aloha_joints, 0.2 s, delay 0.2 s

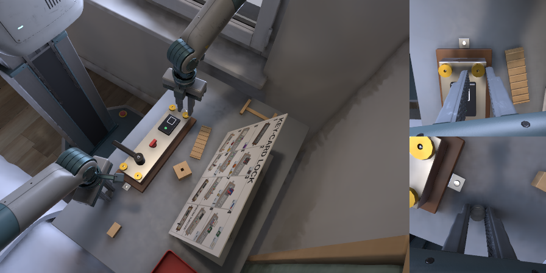R joints 63 47 -114 126 -134 69 -106, 363 -229 20, 0 0 -100, 30 -95 0, 24. L joints 93 25 -136 125 63 -53 -154, 421 141 97, 0 0 -100, 99 14 0, 28. Torso joints 776. Base. Camera 704 -260 852, -20 41 -89, 85 52 5
[1.616, 0.435, -2.366, 2.173, 1.096, -0.928, -2.685, 0.22, 1.097, 0.827, -1.988, 2.199, -2.334, 1.206, -1.850, 0.19, 0.776, 0.000, 0.000, 0.000]

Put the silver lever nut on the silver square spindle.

[1.617, 0.436, -2.366, 2.174, 1.098, -0.927, -2.686, 0.22, 1.321, 0.681, -2.012, 2.317, -2.137, 1.287, -2.195, 0.11, 0.776, 0.000, 0.000, 0.000]
